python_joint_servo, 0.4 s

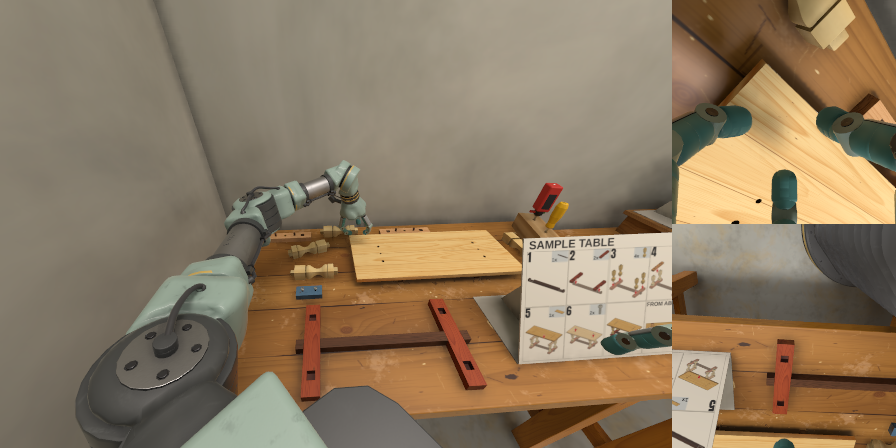R joints 112 35 -73 120 -107 132 112, 352 -135 326, 0 0 -100, -37 93 0, 142, tips 0 -82 147, 71 41 147, -71 41 147. L joints 75 55 -69 67 -131 91 18, 624 480 93, 30 -1 -95, 78 57 25, 47, tips 0 32 147, 28 -15 147, -28 -16 146. Torso joints 330. Base. Head 45 35. Camera 89 64 582, 58 58 -57, 70 -71 0
right.servo_j([1.952, 0.610, -1.282, 2.099, -1.875, 2.303, 1.957])
right.gripper.move(0.142)
right.move_thumb(0.000, -0.082, 0.147)
right.move_index(0.071, 0.041, 0.147)
right.move_middle(-0.071, 0.041, 0.147)
left.servo_j([1.316, 0.956, -1.212, 1.162, -2.286, 1.596, 0.312])
left.gripper.move(0.047)
left.move_thumb(0.000, 0.032, 0.147)
left.move_index(0.028, -0.015, 0.147)
left.move_middle(-0.028, -0.016, 0.146)
torso.move(0.330)
base.move(0.000, 0.000, 0.000)
head.move(0.778, 0.605)

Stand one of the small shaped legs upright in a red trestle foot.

right.servo_j([1.952, 0.612, -1.282, 2.100, -1.875, 2.303, 1.956])
left.servo_j([1.315, 0.915, -1.148, 0.785, -2.216, 1.500, 0.236])
left.gripper.move(0.048)
left.move_index(0.028, -0.016, 0.147)
